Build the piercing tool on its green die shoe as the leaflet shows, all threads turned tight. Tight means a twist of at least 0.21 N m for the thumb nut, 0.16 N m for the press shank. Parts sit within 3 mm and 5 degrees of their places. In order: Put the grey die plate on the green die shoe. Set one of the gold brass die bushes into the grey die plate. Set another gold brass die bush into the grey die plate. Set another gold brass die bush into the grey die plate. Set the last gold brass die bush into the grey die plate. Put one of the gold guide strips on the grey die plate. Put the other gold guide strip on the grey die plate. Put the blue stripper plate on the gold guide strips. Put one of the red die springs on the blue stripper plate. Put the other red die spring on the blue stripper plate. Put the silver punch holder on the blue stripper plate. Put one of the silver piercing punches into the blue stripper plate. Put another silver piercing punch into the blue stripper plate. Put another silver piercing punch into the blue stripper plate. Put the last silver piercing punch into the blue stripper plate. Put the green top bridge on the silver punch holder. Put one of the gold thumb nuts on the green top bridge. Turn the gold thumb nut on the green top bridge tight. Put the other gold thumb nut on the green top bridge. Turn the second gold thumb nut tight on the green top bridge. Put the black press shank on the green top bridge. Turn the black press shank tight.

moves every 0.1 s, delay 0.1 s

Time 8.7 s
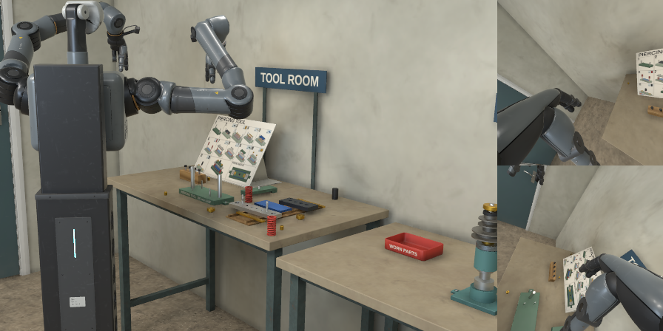C512 R465537806500600499488501599096t517487622i529606623m506607625r487540567e492549721 L370528852500600501513501401096t517513622i529394623m506393625r487460567e301500777

B500500474
R502500497 L503498497 B500500464
B500500456
B500500449
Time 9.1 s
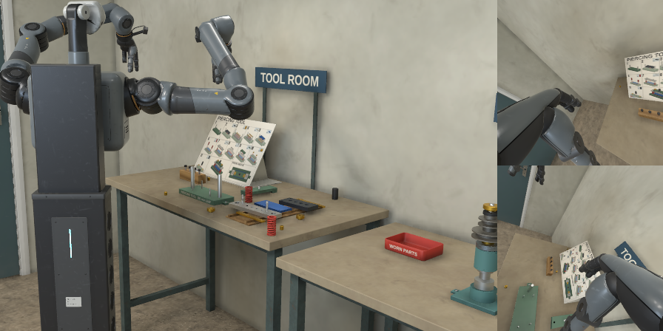C512 R473537798500600499497501600096t517487622i529606623m506607625r487540567e493549713 L382528852500600500504500400096t517513622i529394623m506393625r487460567e307500781

R501500500 L501501501 B500500442
B500500435
B500500430
B500500425
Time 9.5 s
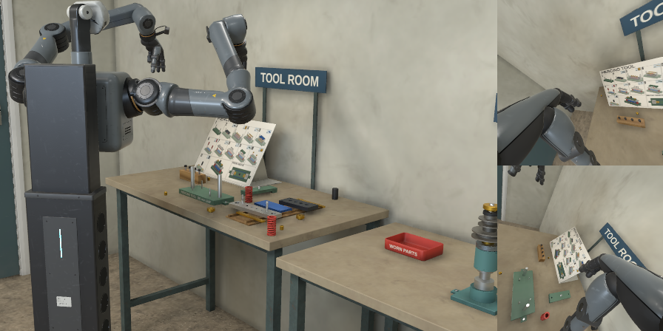C512 R489538777500600499515501599096t517487622i529606623m506607625r487540567e493549690 L410528847500600500486500401096t517513622i529394623m506393625r487460567e322500790

L501499498 B500500421
B500500419
B500500419
B500500419
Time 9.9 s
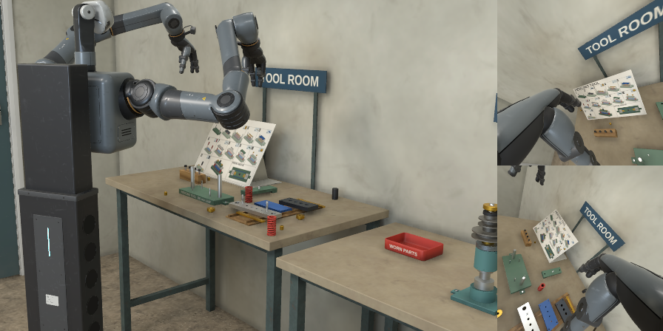C512 R504538745499600499538501593096t517487622i529606623m506607625r487540567e487549661 L443528832500600500463500407096t517513622i529394623m506393625r487460567e344500798

R499499499 B500500421
B500500423
B500500427
B500500432
